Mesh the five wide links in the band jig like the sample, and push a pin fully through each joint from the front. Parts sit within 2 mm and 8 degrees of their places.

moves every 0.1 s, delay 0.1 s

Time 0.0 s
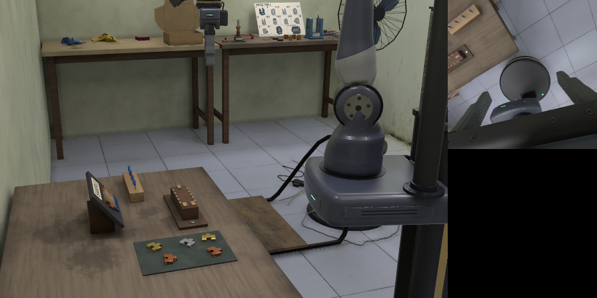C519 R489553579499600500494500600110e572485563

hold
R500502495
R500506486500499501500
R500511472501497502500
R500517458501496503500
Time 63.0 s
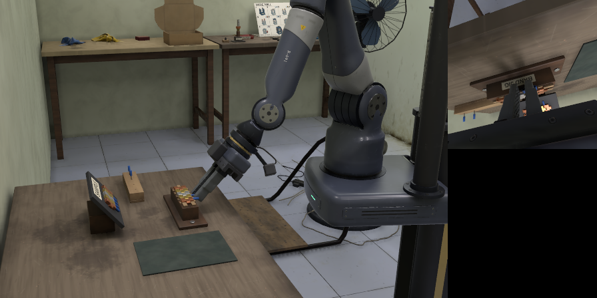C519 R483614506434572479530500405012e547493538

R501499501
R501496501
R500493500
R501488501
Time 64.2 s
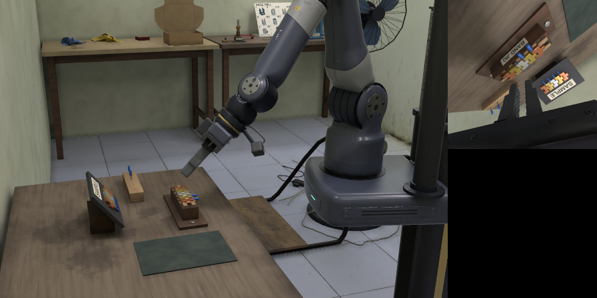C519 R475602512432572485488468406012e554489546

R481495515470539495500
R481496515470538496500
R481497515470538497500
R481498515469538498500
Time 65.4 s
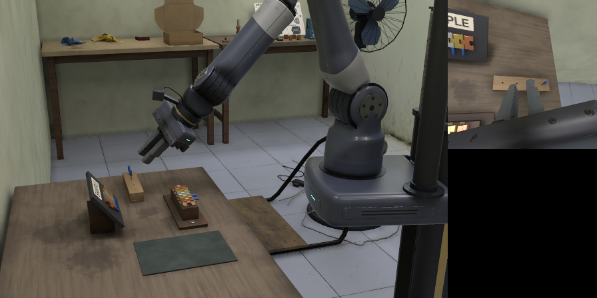C519 R451600531430571504462458582016e542493548

R482507514469535503500
R485510512479523502500
R489512509490511501500
R495509505
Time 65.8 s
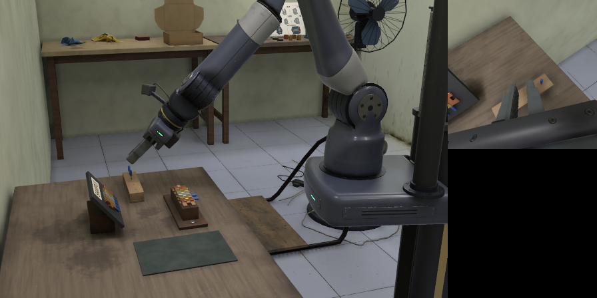C519 R442604538430571507509498600016e534498548

R499504501499501500500
R501501500
hold
hold
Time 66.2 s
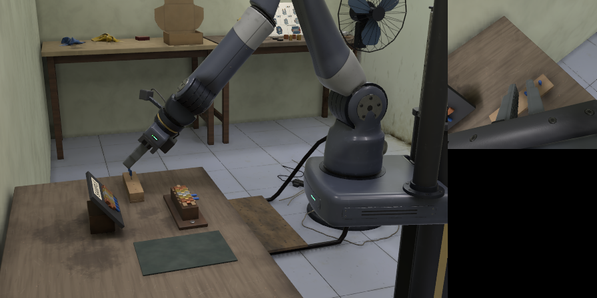C519 R441606538430571507511500599016e533498548

R500503501
R500507501
R500509501
R501508501
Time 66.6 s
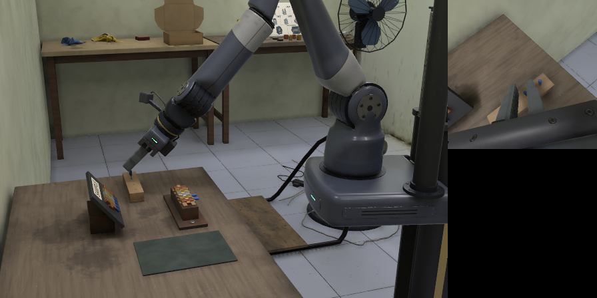C519 R441609538430571507511500599016e531500548

R501505501
hold
hold
R501499500500500500493
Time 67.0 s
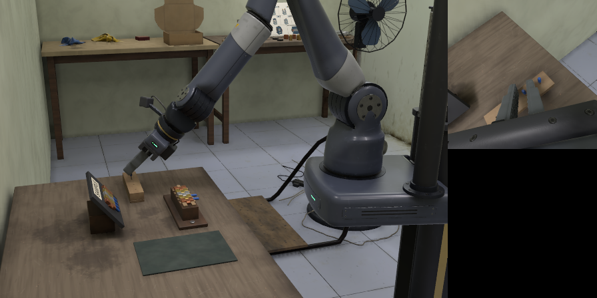C519 R441610538430571507511500599016e530500548

hold
hold
R500499501500500500497
hold
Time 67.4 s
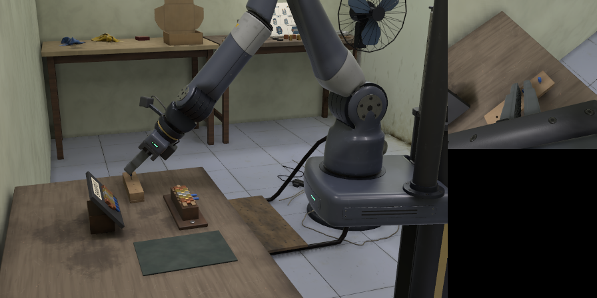C519 R441610538430571507511500599005e530500547

R500500501500500501497
hold
R500499500500500500500
hold
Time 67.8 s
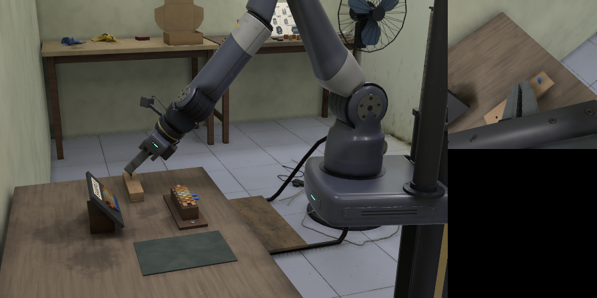C519 R441610538430571508511500599004e530500547

hold
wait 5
R500495501
R500491501
R500488500
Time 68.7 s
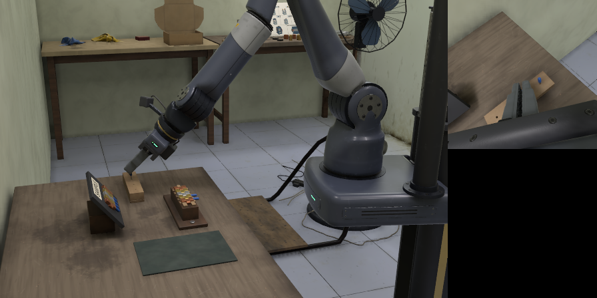C519 R441609538430571508511500599004e531499548

R500486500501499500500
R502487500506493500500
R504490499513486499500
R509491497521476498500
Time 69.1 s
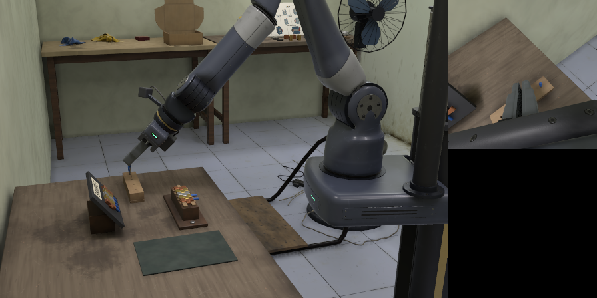C519 R441604538430571507503493600004e535497549

R515492494527469497500
R520494493531465498500
R522495492532464498500
R523497491531464499500
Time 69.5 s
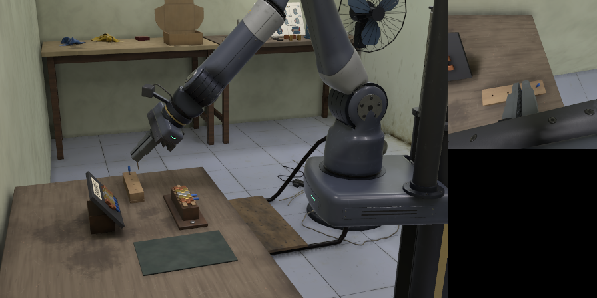C519 R448601535430571504460455580004e541494549

R525499490531463499500
R525501490531463500500
R525502490531464500500
R527503489531463501500
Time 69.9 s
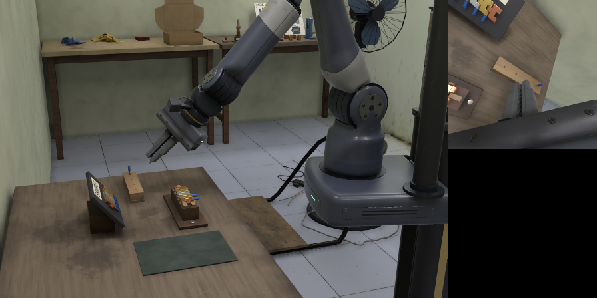C519 R458601530430571499430431520004e547491549

R527503488530463501500
R527503488530463502500
R527505488530463503500
R527506488529462503500
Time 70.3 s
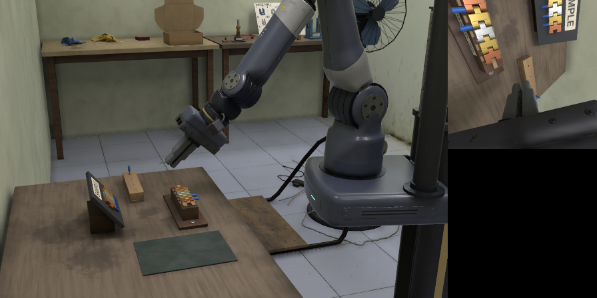C519 R470602525430571493441437450004e552489548

R527507488529462503500
R527508488529462505500
R527509487528462506500
R526511486527462506500
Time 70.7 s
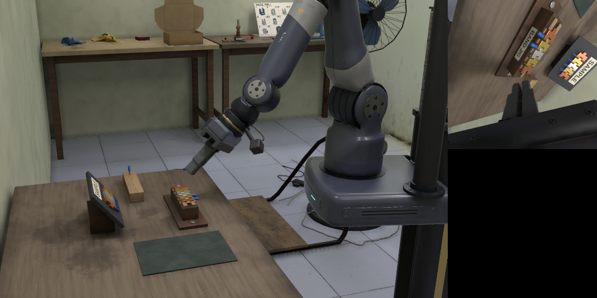C519 R480605520431572487479463409004e555489547

R523513487525465505500
R516516489516476504500
R509516492507489502500
R503510495502497500500
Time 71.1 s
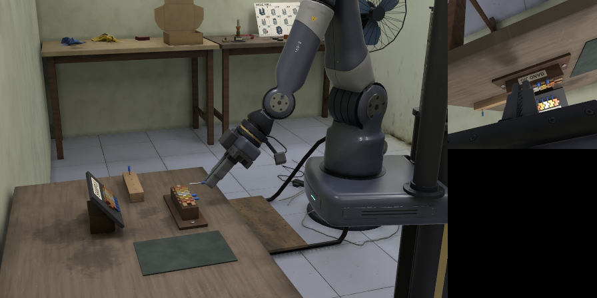C519 R490611514434572479528498404004e553490543

R499503498
hold
hold
hold
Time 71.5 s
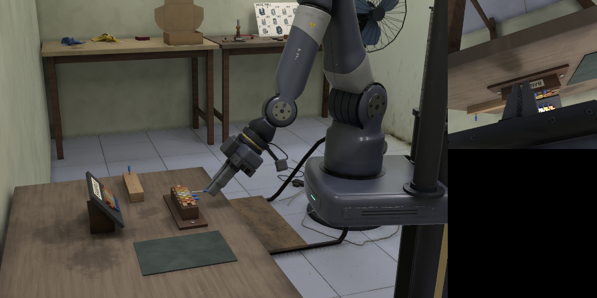C519 R490614512435573479530500405004e550491541

R499500501
R498501502
R497500501
R497499500
R496500499
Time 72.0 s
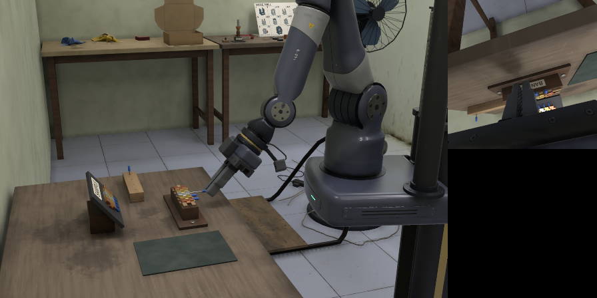C519 R489614512435573479530500405004e550492541

R496500499
hold
hold
hold
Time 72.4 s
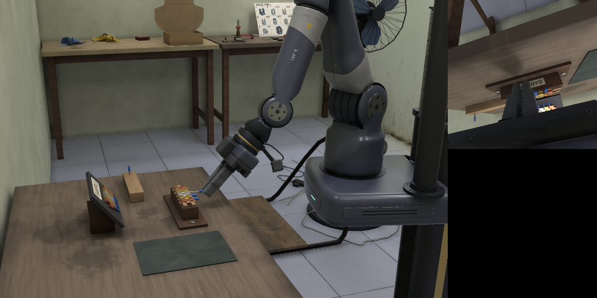C519 R488614512435573479530500405004e549492540

R496499499
R493499498
R492499498
R493499498
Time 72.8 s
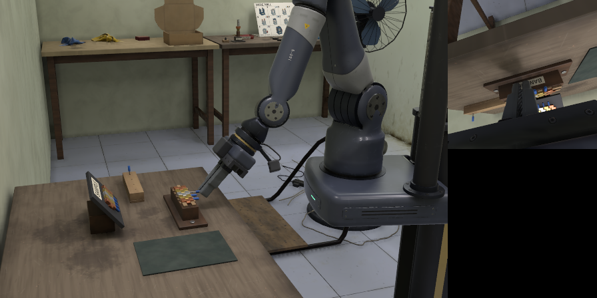C519 R485614511435573479530500405004e548492540

R493499498
R494500498
R495500498
R496500499
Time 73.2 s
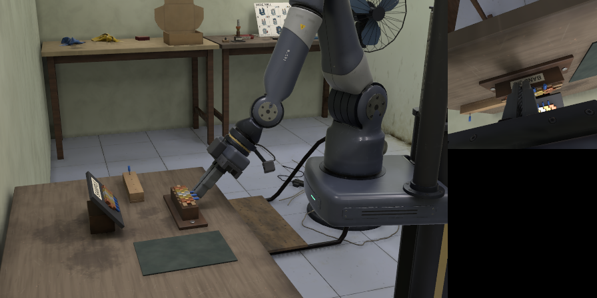C519 R482614510435573479530500405004e547493540

hold
R498499500
hold
R498499500500500501500
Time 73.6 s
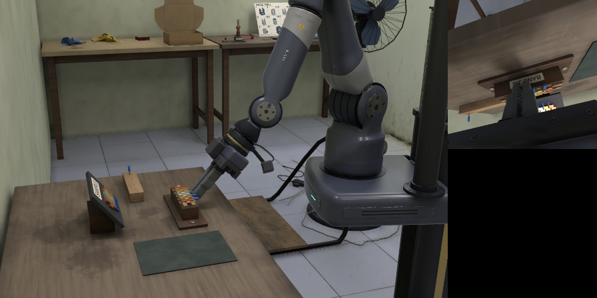C519 R482614510435573479530500405004e547493540

hold
hold
R498499501
R497499502500500501510
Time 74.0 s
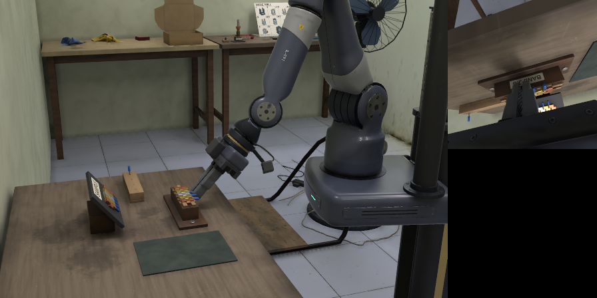C519 R482614510435573479530500405004e547493540

R497499502500500500508
hold
hold
hold
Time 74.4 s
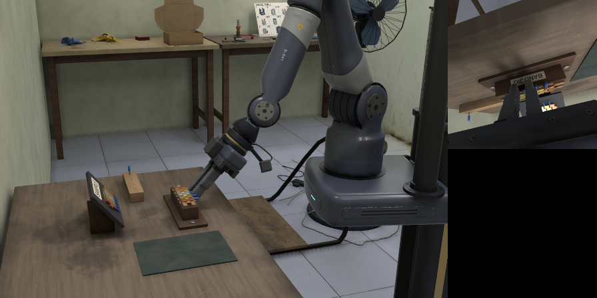C519 R481614510435573479530500405012e546493540

R500497501
R500493500
R501488501
R502485502499500500500
R497483506499503500500
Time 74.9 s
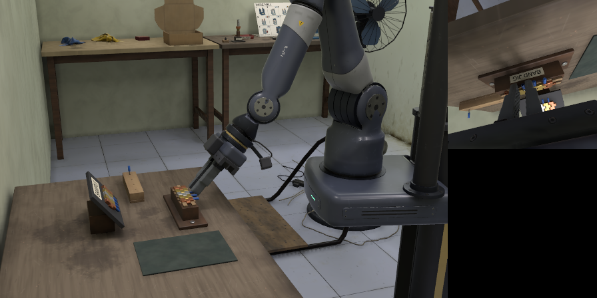C519 R481611510435573479530500405012e549492542

R492483509498507499500
R489487510496513498500
R490492510494519496500
R491495510494521495500
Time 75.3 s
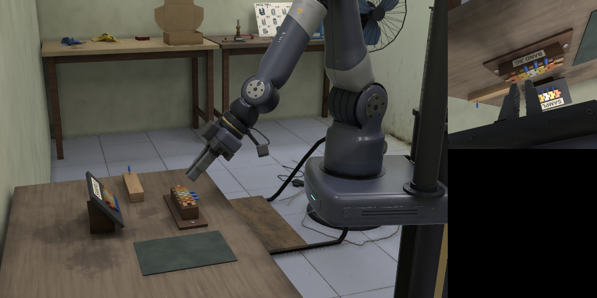C519 R479604513434573484520496402012e554489546

R491495511494521495500
R490496513492525494500
R487497516489533492500
R485497518485538490504
